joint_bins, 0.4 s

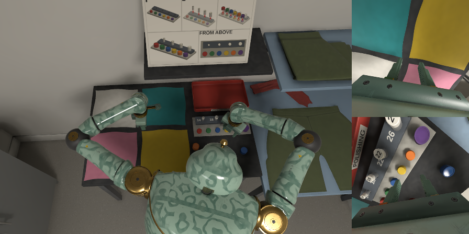R joints 125 21 -114 99 128 -84 123, 529 -79 64, 1 0 -100, -45 -89 0, 52. L joints 111 78 -89 124 131 -115 12, 439 356 97, 0 0 -100, -95 -31 0, 43. Torso joints 172. Base. Camera -35 61 1197, 45 12 -89, 26 -96 0

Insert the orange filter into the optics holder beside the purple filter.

133 93 131 137 129 139 164 120 128 128 128 128 128 128 128 99 128 128 128 128
